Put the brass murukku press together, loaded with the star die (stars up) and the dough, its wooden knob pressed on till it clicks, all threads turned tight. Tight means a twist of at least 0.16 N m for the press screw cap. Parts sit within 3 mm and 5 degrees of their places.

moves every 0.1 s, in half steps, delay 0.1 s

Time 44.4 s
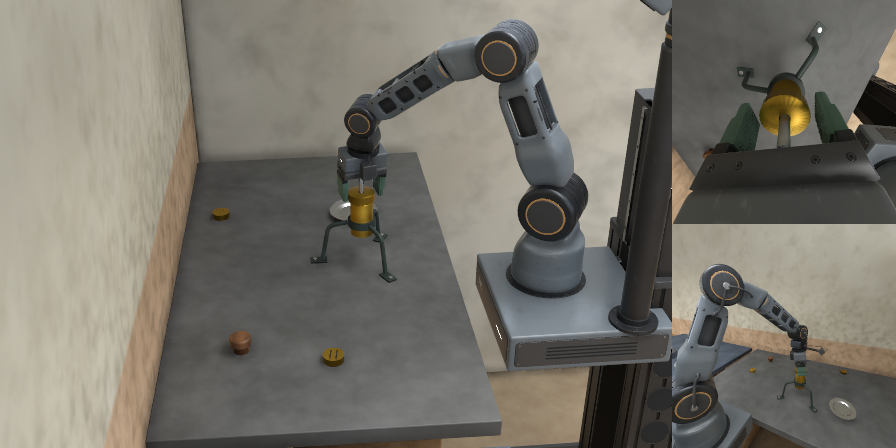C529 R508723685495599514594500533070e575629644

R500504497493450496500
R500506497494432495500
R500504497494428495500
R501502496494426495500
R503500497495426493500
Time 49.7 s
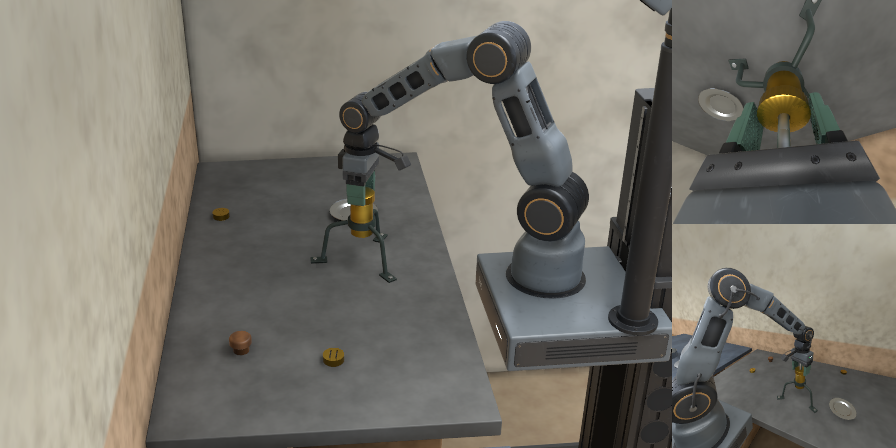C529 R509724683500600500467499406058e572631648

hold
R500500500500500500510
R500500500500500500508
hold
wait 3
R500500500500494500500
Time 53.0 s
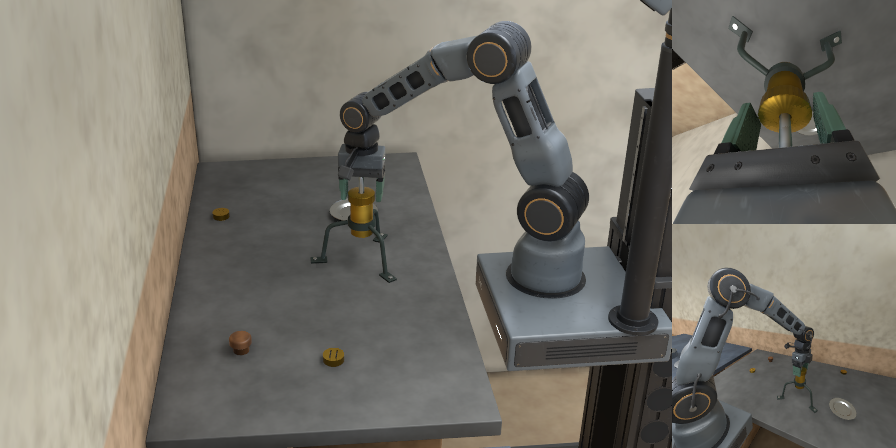C529 R509724683500600499401500515066e572631648

R500500500500500500500
hold
R500500500500500500479
hold
hold
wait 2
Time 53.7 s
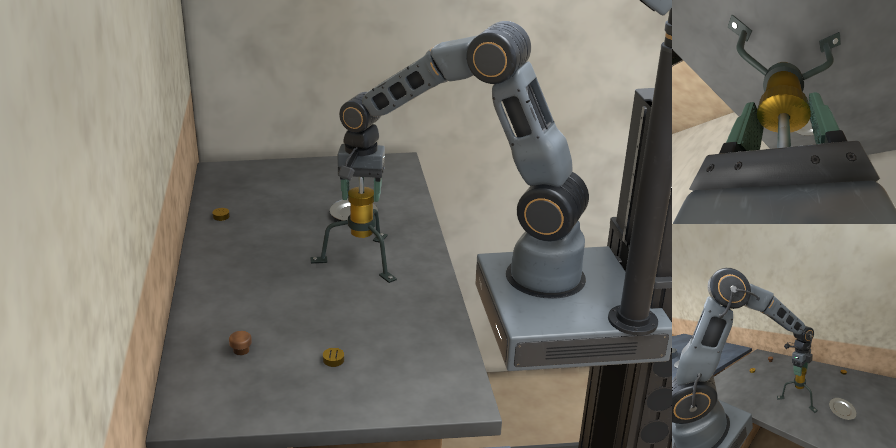C529 R509724683500600499401500515058e572631648

hold
R503500500500506500500
R503500500500546500500
R503500500500590500500
R503500500500612500500
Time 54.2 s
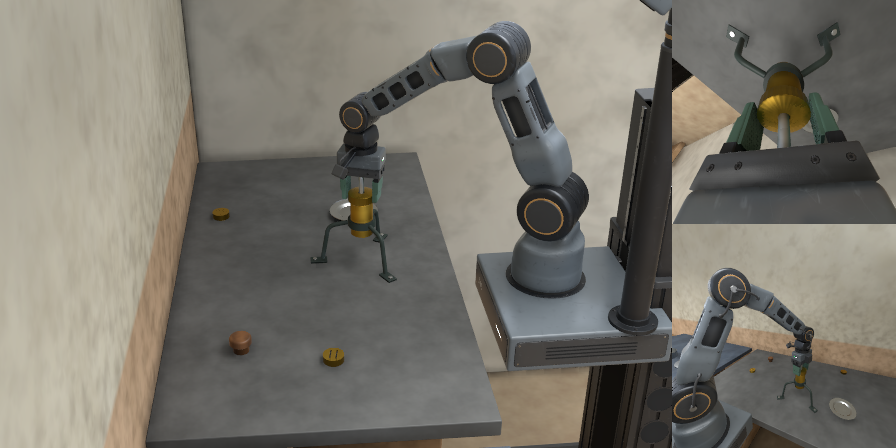C529 R509724683500600499412500547058e572631648

R503500500500618500500
R503500500500620500500
R503500500499620499500
R503500500497618500500
R501500501499618501500
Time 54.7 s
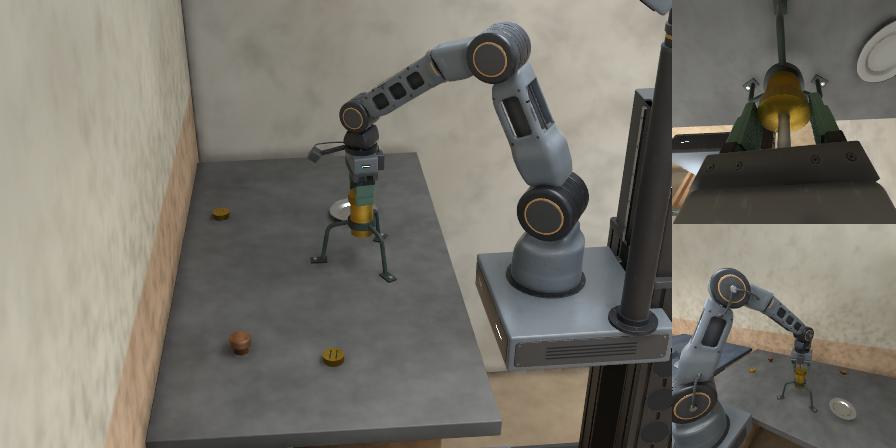C529 R509724683500600500515500599058e572631647

R501500501499620499500
R501500501499620499500
R501500501499618501500
R501500501499618501500
R501500501499620501500
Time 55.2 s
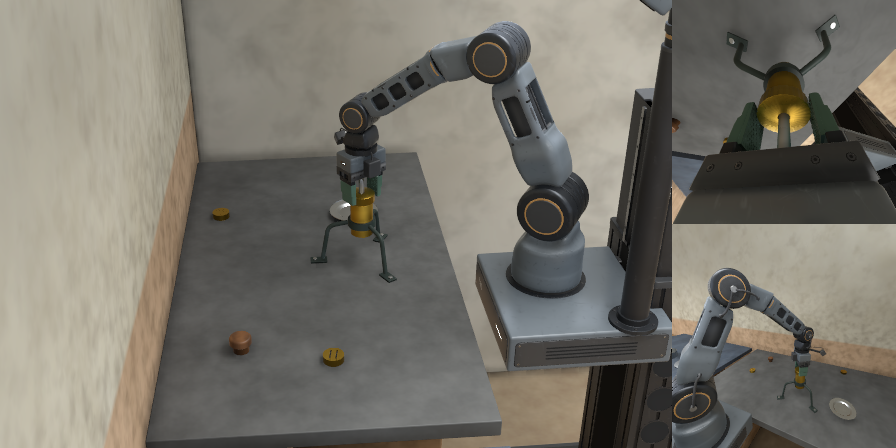C529 R509724683500600500591500541057e572631648

R501500501499620501500
R501500501500618500500
R503500503500618500500
R503500503500620500500
R504500501500620500500
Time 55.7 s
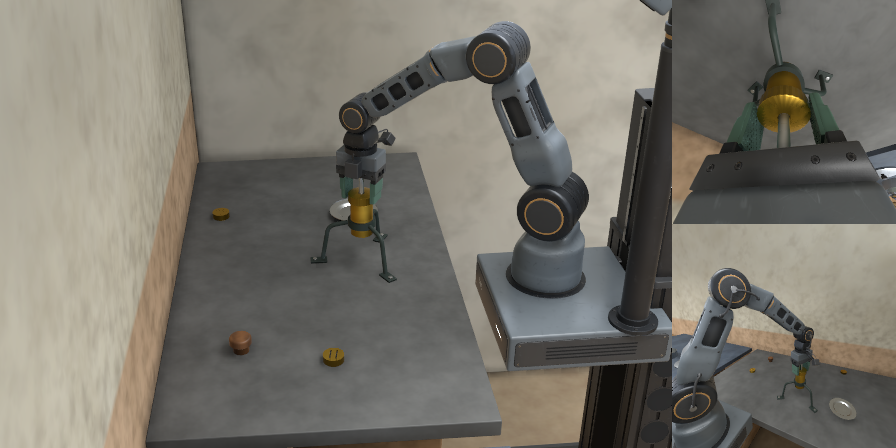C529 R509724683500600500569500427057e572631648

R504500501500618500500
R504500501500618500500
R504500501500620500500
R504500501499614501500
R504500501499574501500
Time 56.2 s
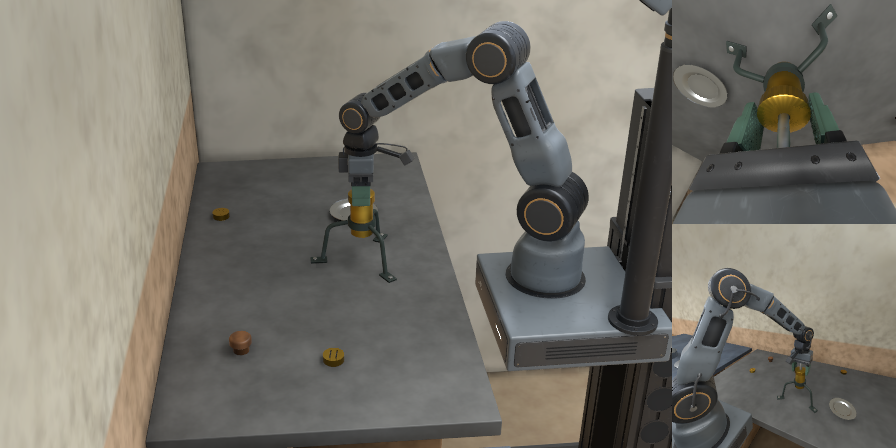C529 R509724683500600500471500404057e572631648

R503498500499528499500
hold
hold
R500500500500500500500
hold
hold
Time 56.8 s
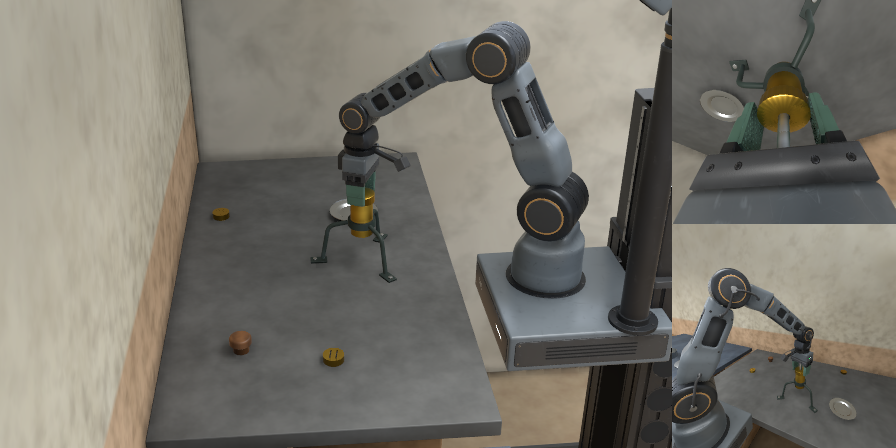C529 R509724683500600500465500406057e572631648

hold
R500500500500500500510
R500500500500500500509
hold
hold
R500500500500498500500
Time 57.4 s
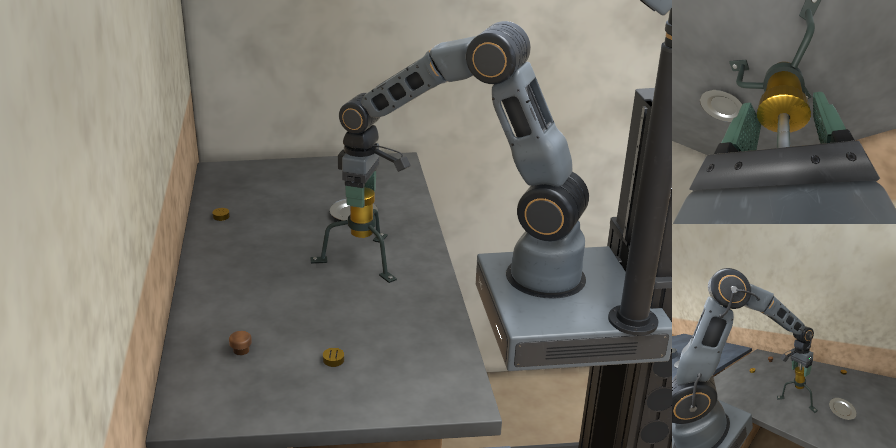C529 R509724683500600500466500406066e572631648

R503500500500466500500
R503498500500418500500
R501498501500390500500
R501500501500384500500
R500500500500384500500
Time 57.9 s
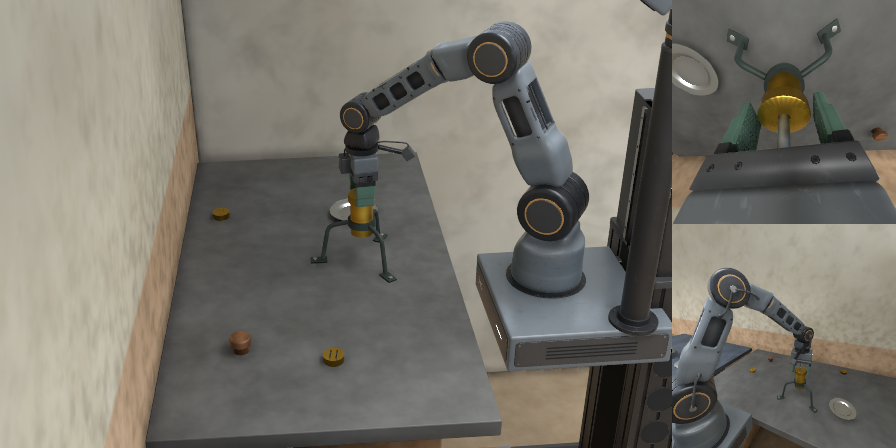C529 R509724683500600500538500408066e572631648

R500500500500382500500
R500500500500382500500
R500500500500384500500
R500500500500384500500
R500500500501382501500
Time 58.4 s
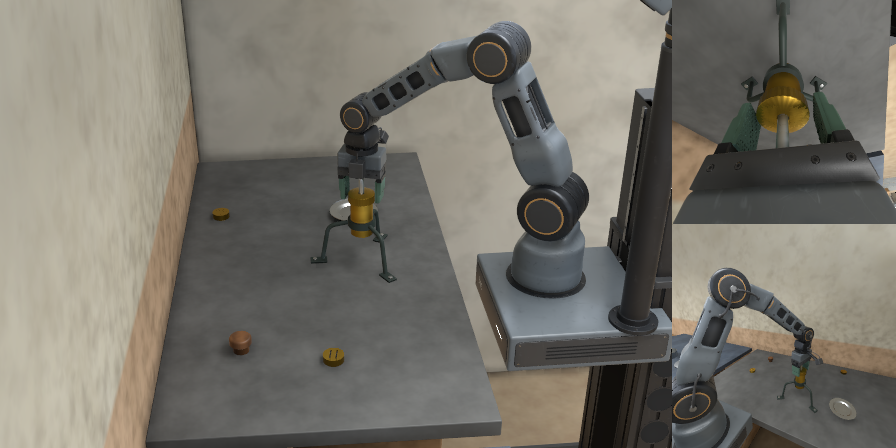C529 R509724683500600499600500505066e572631648

R500500500501382501500
R500500500501382499500
R500500500501382499500
R500500500500384500500
R500500500500384500500
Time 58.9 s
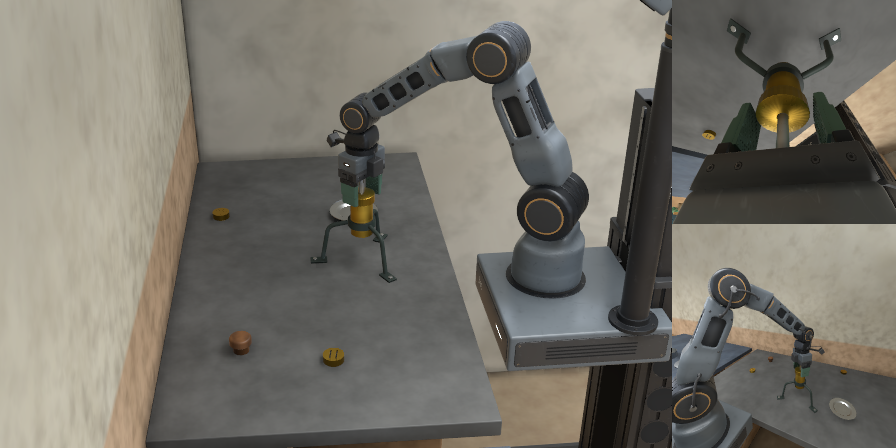C529 R509724683500600499540501592066e572631648

R500500500500382500500
R500500500500382500500
R500498500501384501500
R500500500501384501500
R500500500500382500500
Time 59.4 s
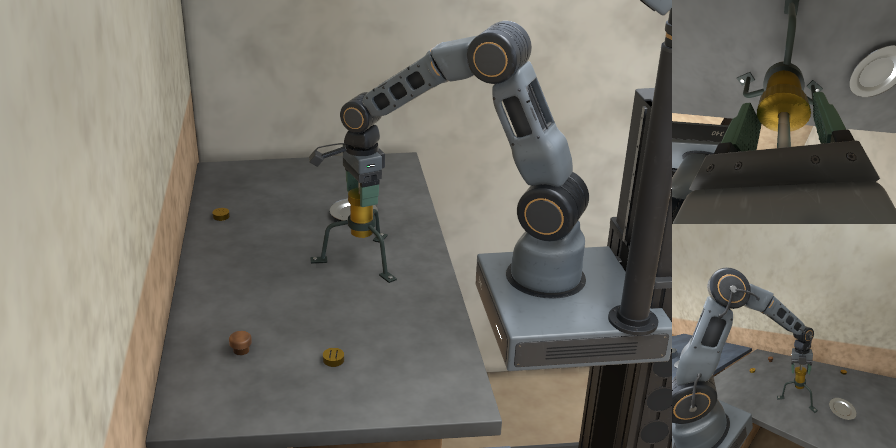C529 R509724683500600499435500576066e572631648

R500500500501382499500
R500500500501384501500
R500500500500418500500
R500500500500466500500
hold
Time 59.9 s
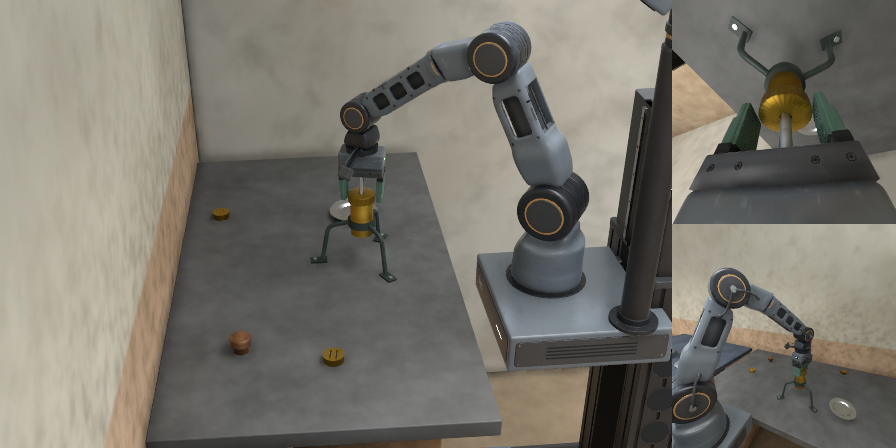C529 R509724683500600499401500515066e572631648

hold
R500500500500502500479
hold
hold
hold
hold
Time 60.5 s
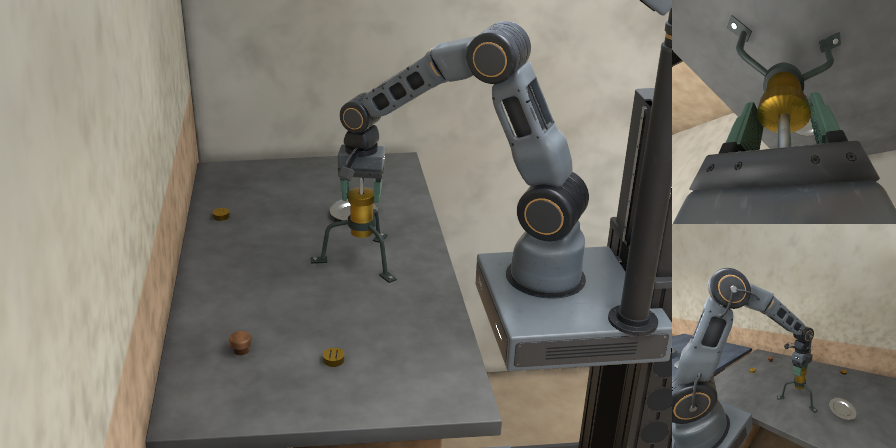C529 R509724683500600499401500515058e572631648

hold
hold
R503498500500534500500
R503500500500584500500
R503500500499612499500
R503500500499618499500
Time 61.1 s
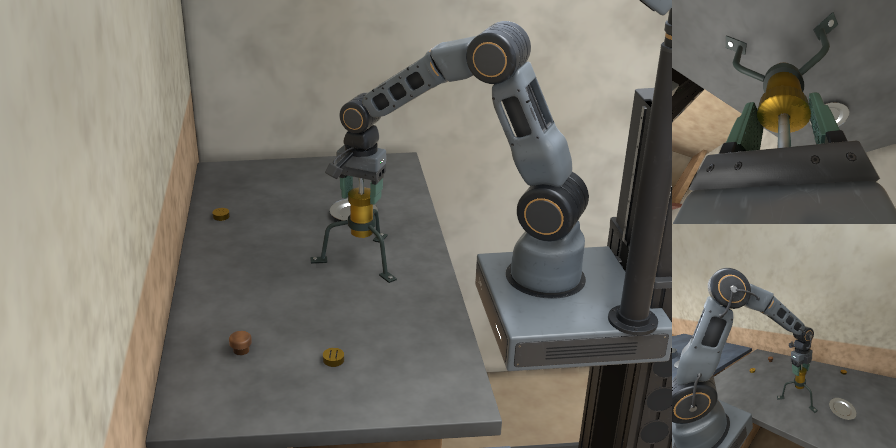C529 R509724683500600500422500562058e572631648

R503500500499618499500
R503498500499618499500
R503498500499618499500
R503498500497620500500
R503498500497620500500
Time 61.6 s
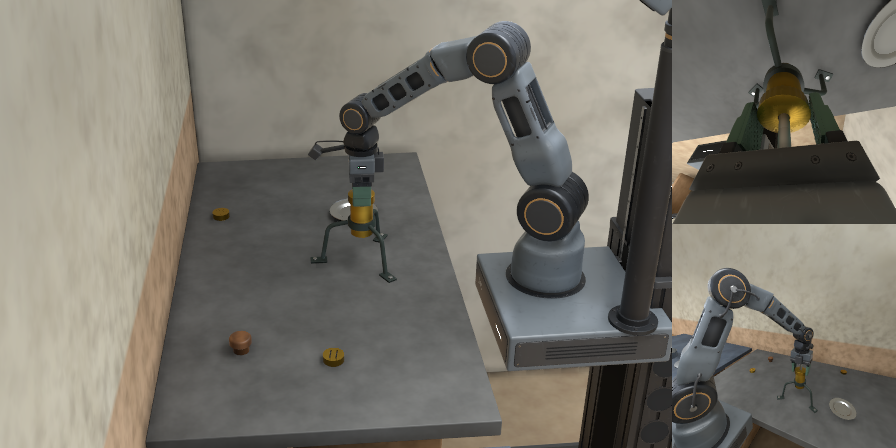C529 R509724683500600500522500598058e572631647

R503498500497618500500
R503498500497618500500
R503498500497618500500
R503498500497620500500
R503498500499620501500
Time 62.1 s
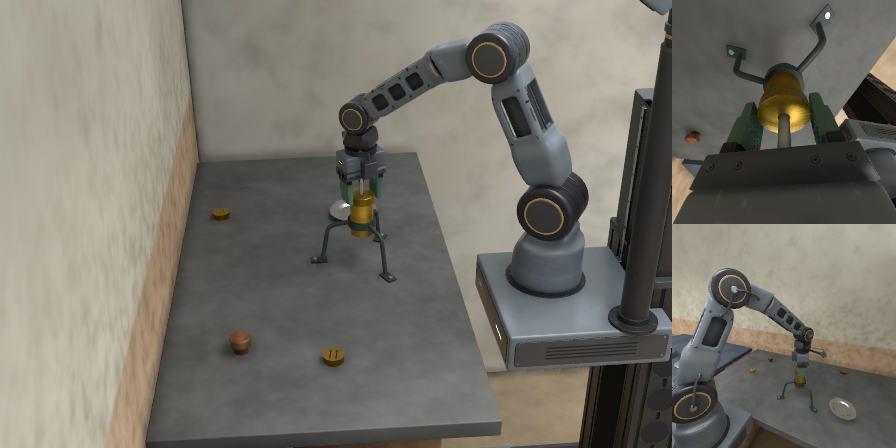C529 R509725683501600500599499512058e572631648

R503498500499618501500
R503498500499618501500
R503498500500620503500
R503498500501620501500
R503498500500618500500
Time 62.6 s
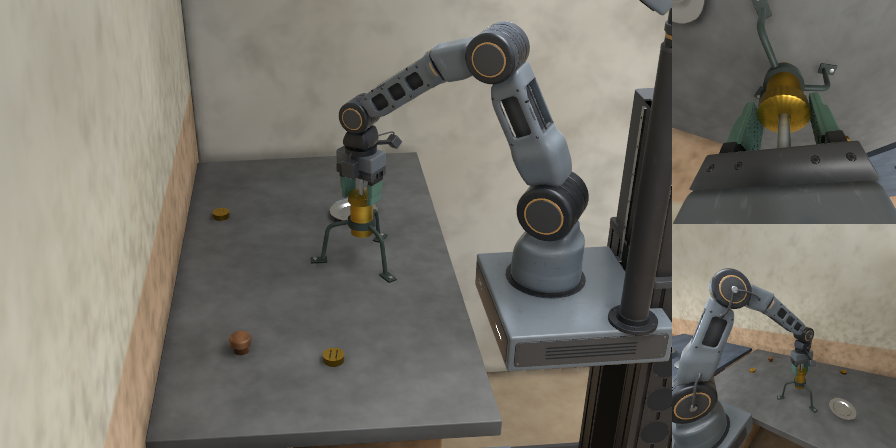C529 R509725683501600499563499422058e572631648

R503498500500618500500
R503498500500620500500
R503498500500618500500
R503498500500582500500
R503498500500536500500
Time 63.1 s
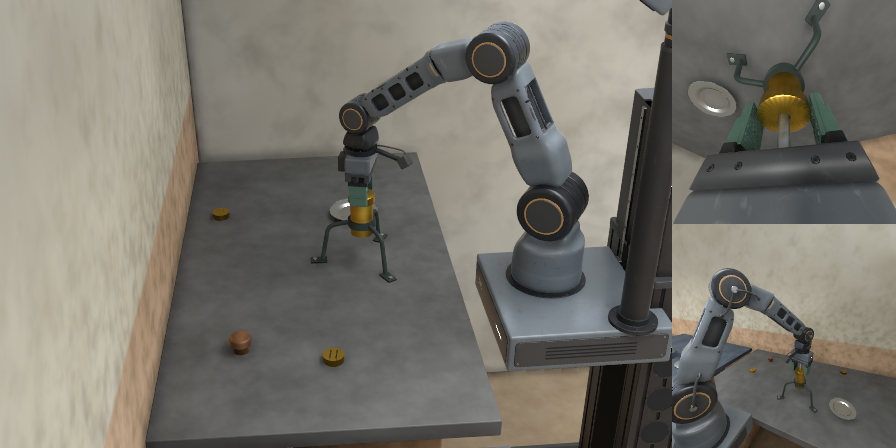C529 R509725683500600499468500405058e572631648

hold
hold
R500500500
hold
hold
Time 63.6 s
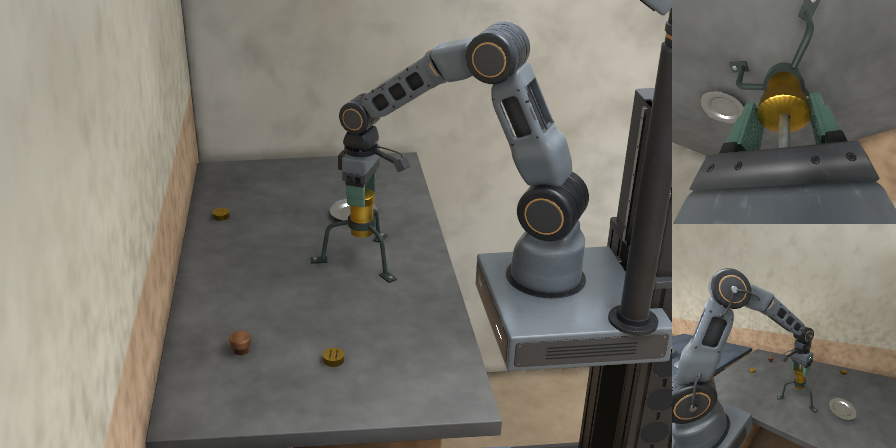C529 R509725683500600499464500407058e572631648

hold
hold
R500500500500500500510
R500500500500500500508
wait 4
R501498501500474500500
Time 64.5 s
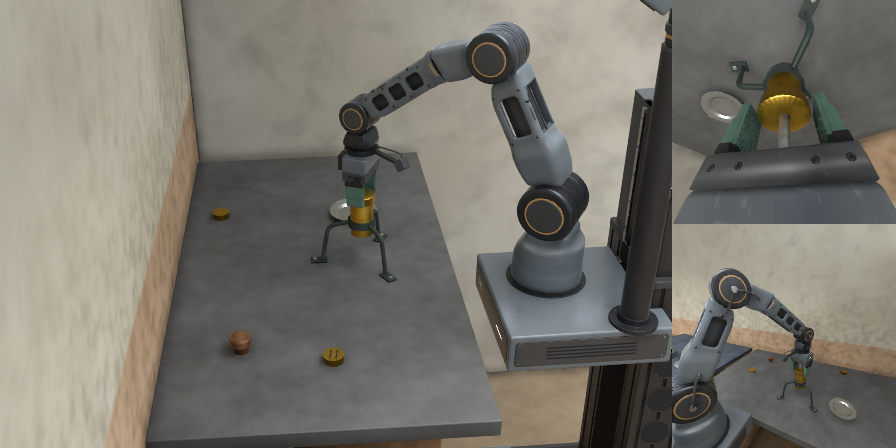C529 R509725683500600499464500407066e572631648

R503498500500426500500
R503498500500394500500
R500500500500384500500
R499500501501382501500
R500500500501382501500
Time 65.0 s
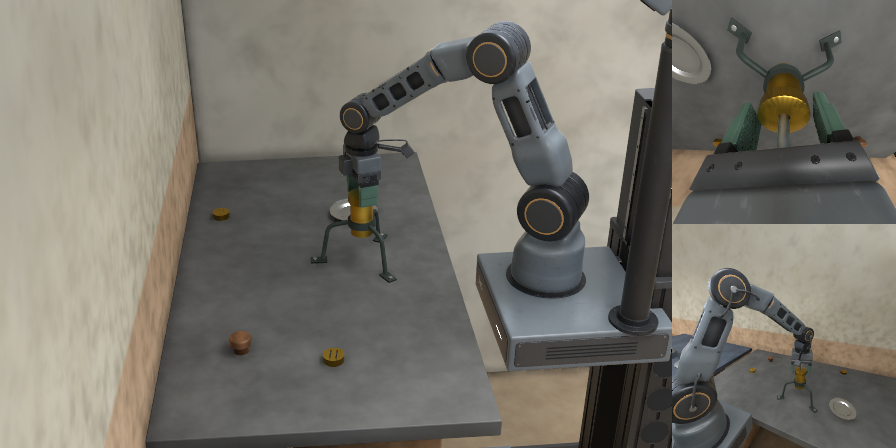C529 R509725683500600499553500415066e572631648

R500500500500382500500
R500500500500382500500
R500500500500382500500
R500500500501382499500
R500500500503384500500
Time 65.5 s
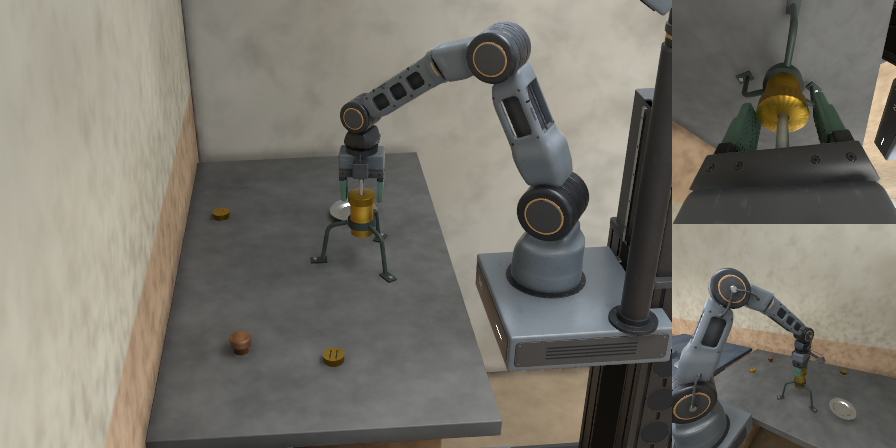C529 R509725683500600499599500512066e572631648

R500500500500384500500
R500500500500382500500
R500500500500382500500
R500500500500382500500
R500500500500384500500
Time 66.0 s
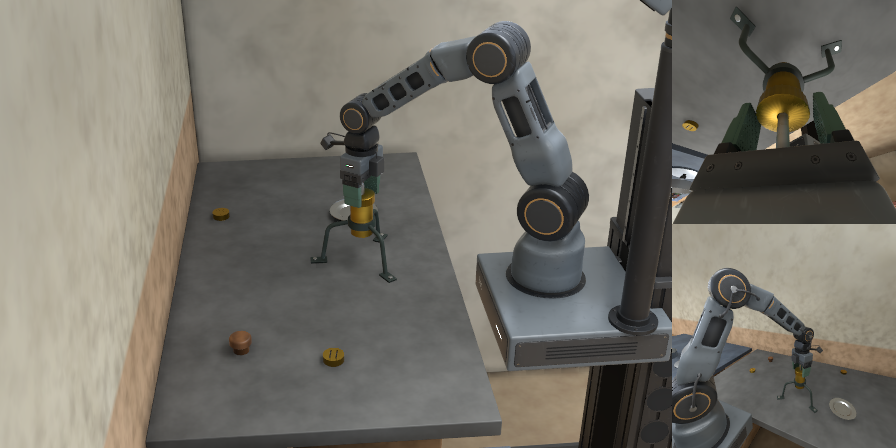C529 R509725683500600499533501594066e572631648

R500500500500384500500
R500500500501382501500
R500500500501382501500
R500498500501382499500
R500500500501382499500
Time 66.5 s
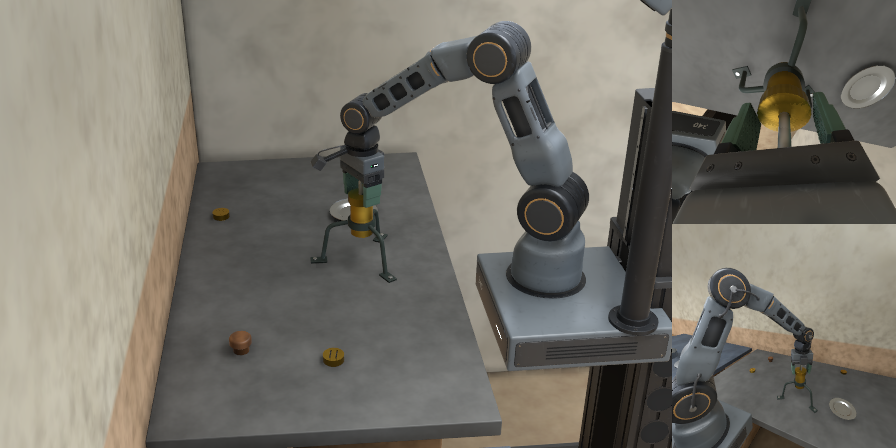C529 R509724683500600499429501571066e572631648

R500500500500384500500
R500500500500410500500
R500500500500456500500
R500500500
hold
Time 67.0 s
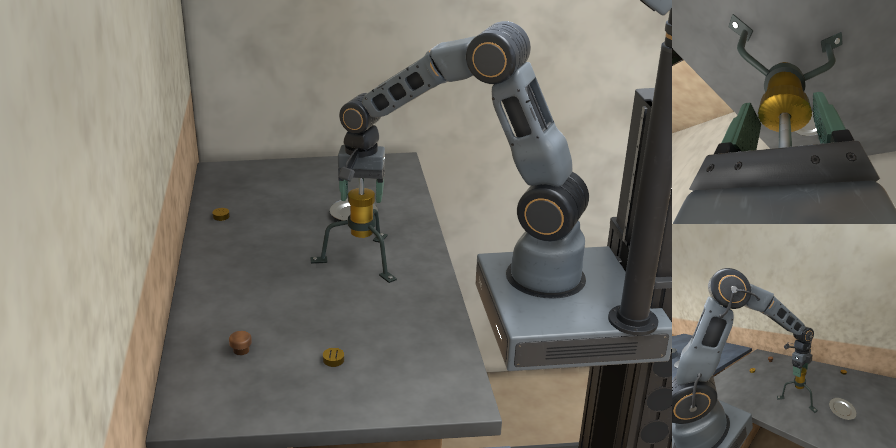C529 R509725683501600499401501515066e572631648

hold
R500500500500500500479
hold
hold
hold
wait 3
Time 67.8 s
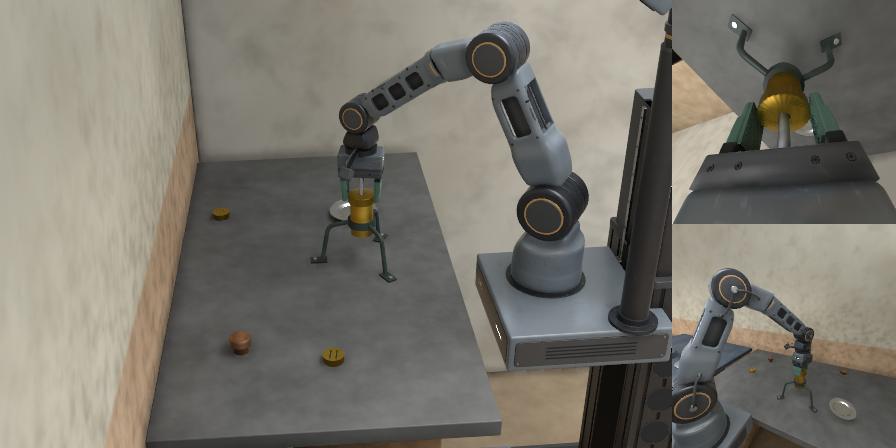C529 R509725683500600499401500515058e572631648

hold
R503500500500528500500
R503500500500574500500
R503500500500606500500
R503500500500618500500
R503500500500618500500
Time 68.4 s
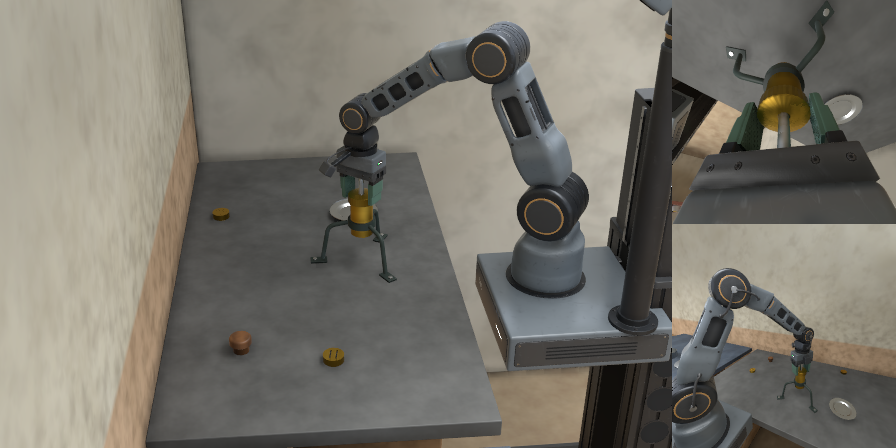C529 R509725683500600500443500582058e572631648

R503500500499618501500
R503500500499618501500
R501500501499618499500
R501500501499618499500
R501500501497620500500
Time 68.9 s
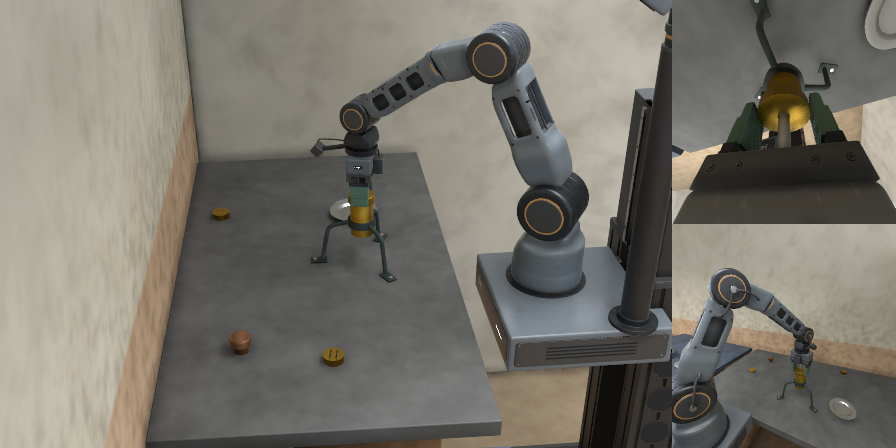C529 R509725683500600500548500588058e572631648

R501500501499620501500
R501500501499618501500
R501500501499618501500
R501500501499618501500
R501500501499618501500
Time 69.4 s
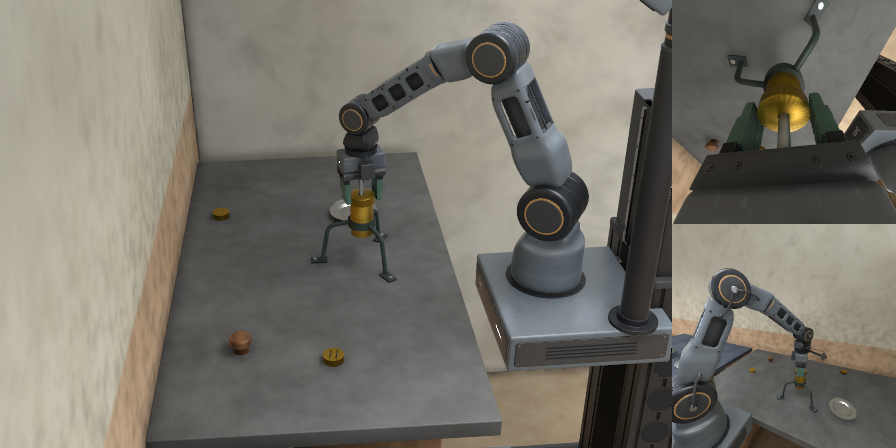C529 R509725683501600500600499507058e572631648

R501500501499618501500
R503500503499608501500
R503500503499588501500
R503500503500566500500
R504500501500546500500
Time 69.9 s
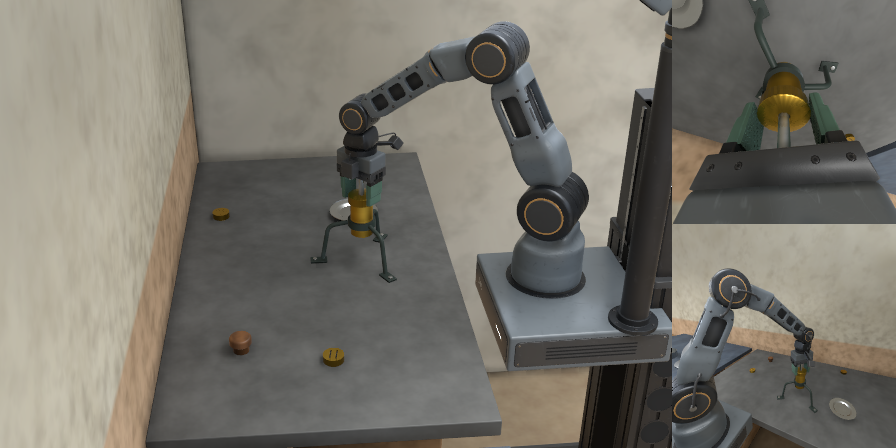C529 R509725683500600499569499427058e572631648

R504498501500528500500
R504498501501514499500
hold
hold
R503500500500504500510
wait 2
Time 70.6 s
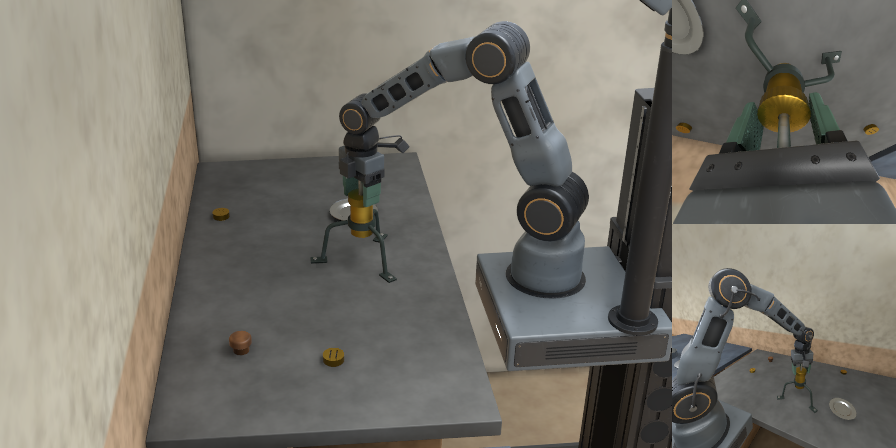C529 R509725683500600499560499420058e572631648

hold
hold
hold
R500496500
R500486500
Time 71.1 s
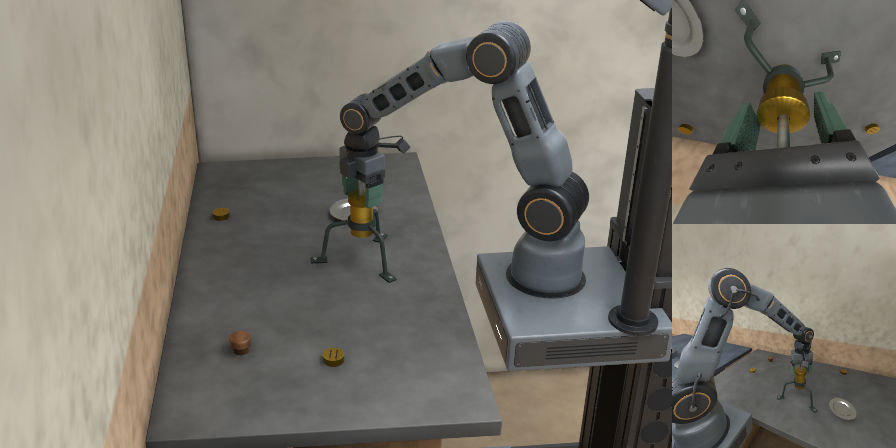C529 R509725683500600499559499419068e572631648

R497472497
R486458482500492500500
R473452462500482500500
R455468440500470500500
R443492423500458500500
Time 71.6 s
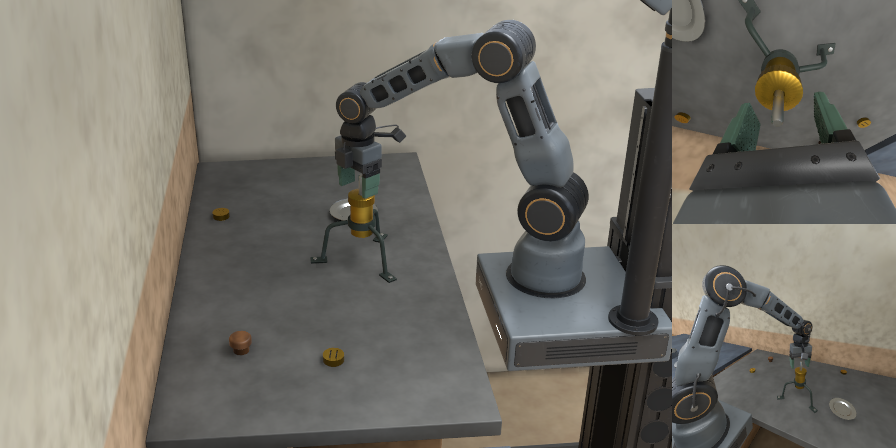C529 R505715677500600500566500425068e573630644

R437510415500450500500
R437520412500444500500
R438530414500440500500
R438534416500436500500
R440538418500434500500
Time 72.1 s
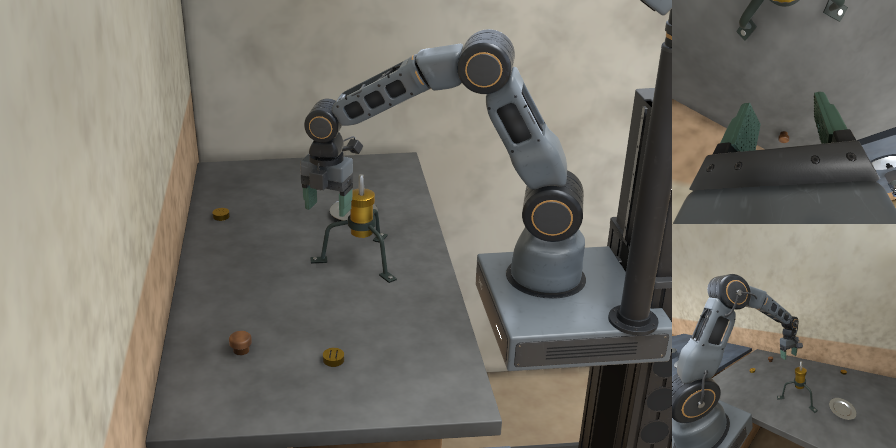C529 R488720655501600500595500468068e561635639

R441540419499434501500
R441540419497432500500
R440542421500432500500
R440544421500434500500
R443544421499436501500
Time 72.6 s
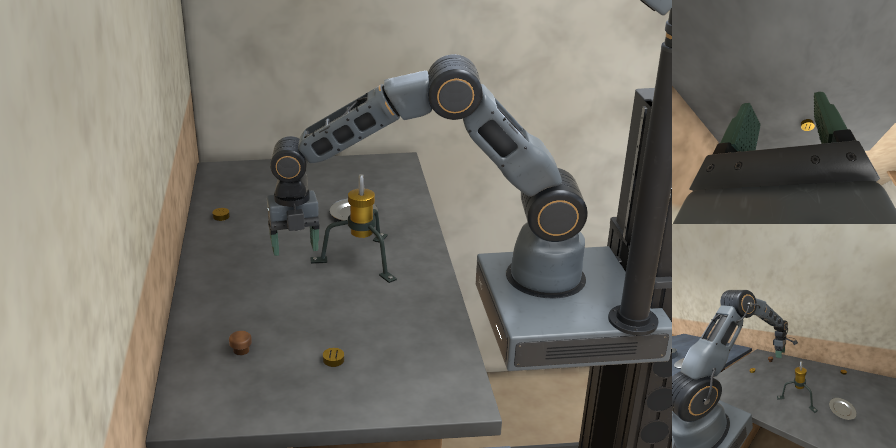C529 R471730632501600501595499531068e545646631

R443544421499440501500
R440544421500444500500
R443544423500450500500
R447542430499460501500
R456534441499470501500
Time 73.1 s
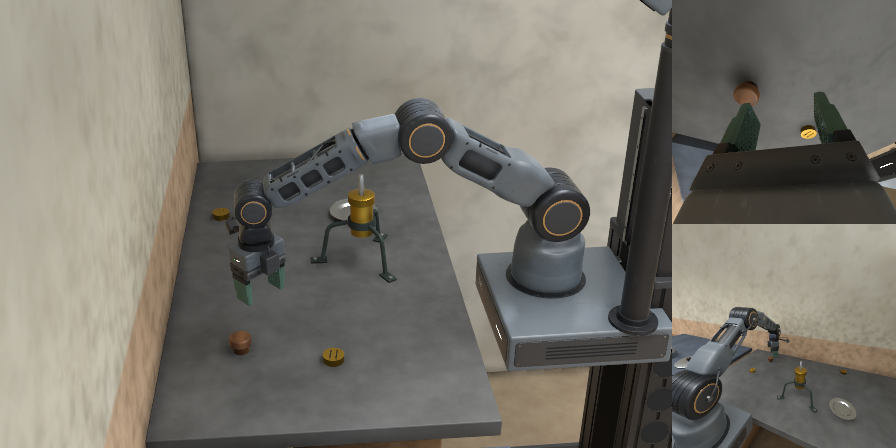C529 R455742611501600500567499575068e532665621

R465526455499480501500
R476518470
R486510482501498501500
R494504492
hold
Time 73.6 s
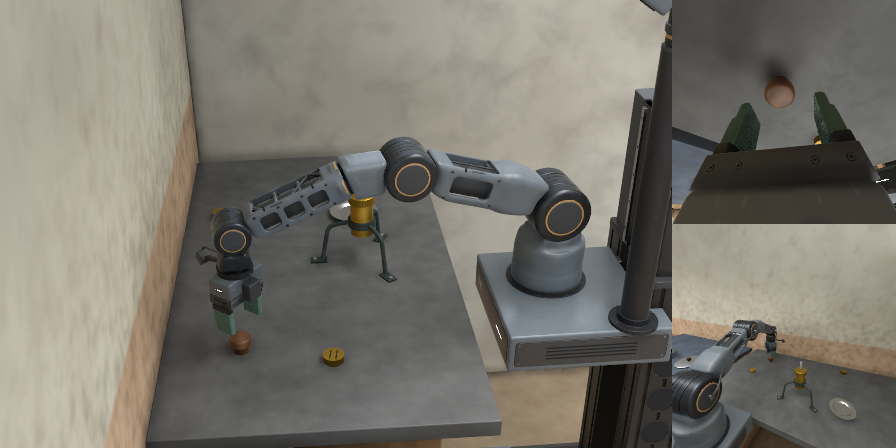C529 R448747601501600501557499582068e528676617

hold
hold
hold
R500512497
R500526494
R500534494
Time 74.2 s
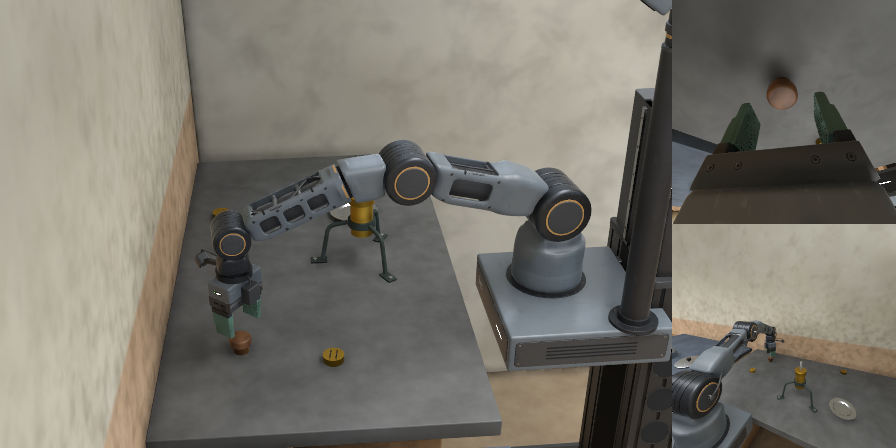C529 R448751601500600501557499582068e527678617

R500534500
R500532503
R500530500
R500522500
R500516500
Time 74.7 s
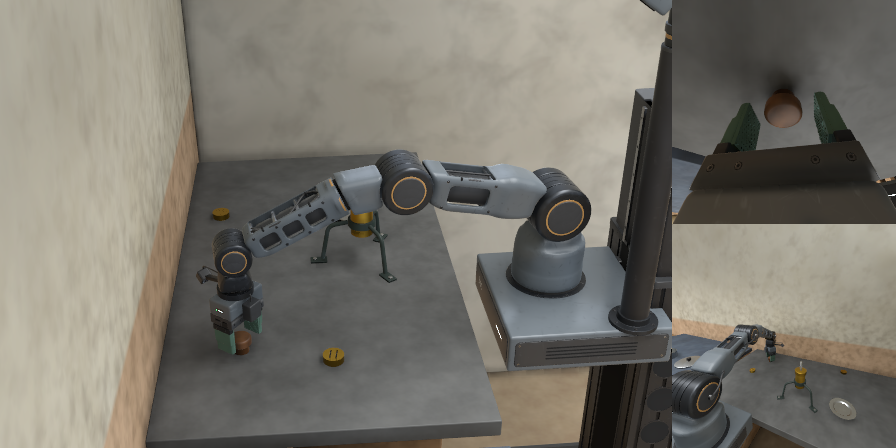C529 R448758601500600501557499582068e526682617

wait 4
R500500500
hold
hold
R500500500500500500461
hold
hold
hold
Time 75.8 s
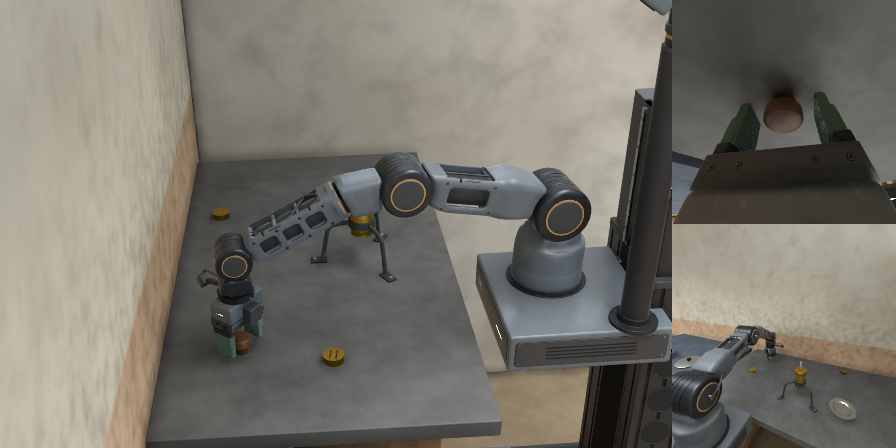C529 R447759601500600501557499582068e526682617

hold
hold
hold
hold
R500492500
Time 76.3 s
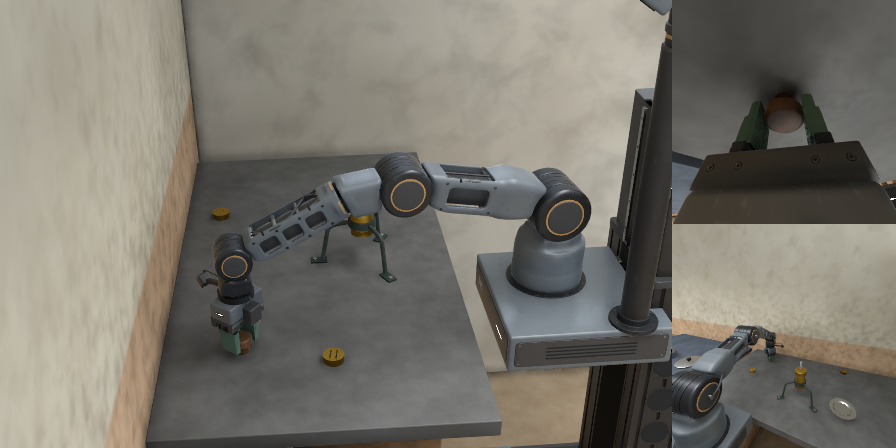C529 R447759601500600501557499582042e526682617

R500482500
R505462507500498500500
R514440518500496500500
R524424533499492499500
R535422548499488499500
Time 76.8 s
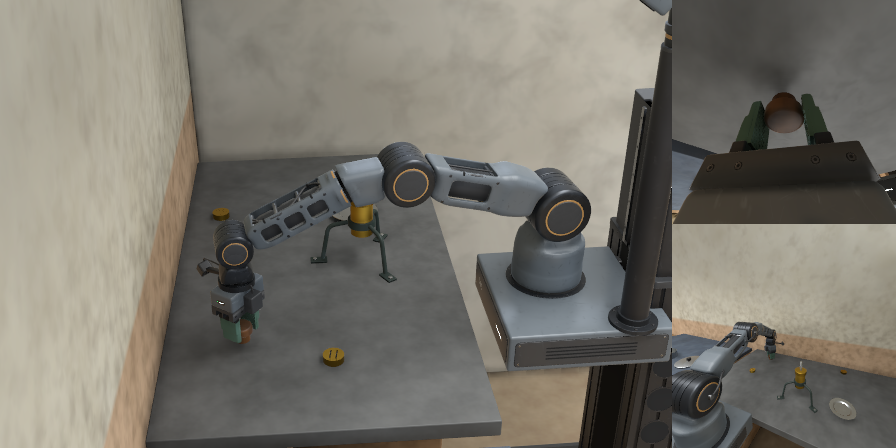C529 R450749603500600501555499584042e529671619

R541426559500486500500
R547430564500484500500
R548434569501482499500
R550440570501482499500
R553444573500480500500
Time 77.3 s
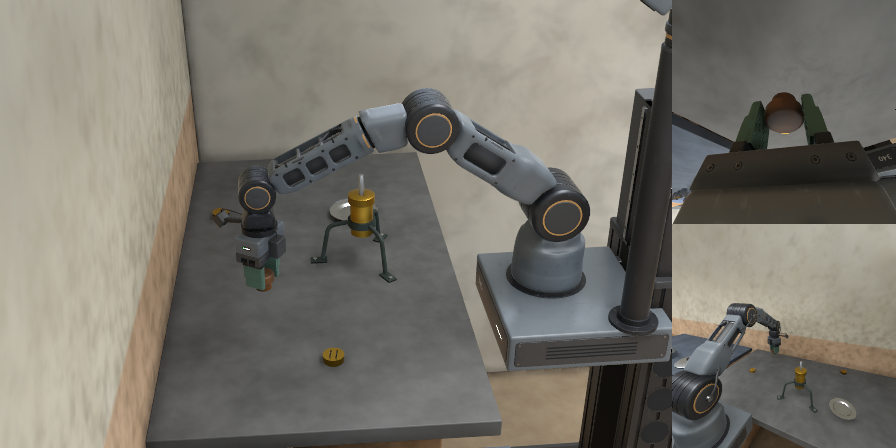C529 R463728622500600500540500592042e542649628

R553446575500478500500
R554448577501478499500
R556452578501478499500
R556456578500478497500
R556460581500480497500
